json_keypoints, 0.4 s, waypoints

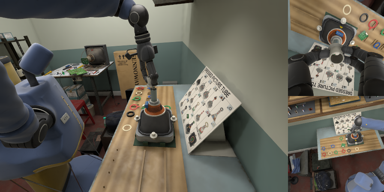R 663 -233 280, 13 -3 -99, -4 100 -3, 27, tips 0 -26 158, 15 23 160, -15 24 160. Base. Camera 546 -787 522, 12 87 -48, 98 -18 -8
{"arm": {"points": [647.1, -229.3, 399.4, 663.4, -256.3, 281.3, 661.6, -209.2, 279.7], "thumb": [0.0, -26.3, 157.9], "index": [15.2, 23.0, 160.2], "middle": [-15.2, 23.7, 160.0]}, "base": [0.0, 0.0, 0.000]}

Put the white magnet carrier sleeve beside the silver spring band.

{"arm": {"points": [667.9, -240.6, 381.6, 668.9, -252.6, 261.2, 667.6, -220.4, 262.2], "thumb": [0.0, -19.7, 155.3], "index": [15.2, 16.0, 157.2], "middle": [-15.2, 16.7, 157.0]}}
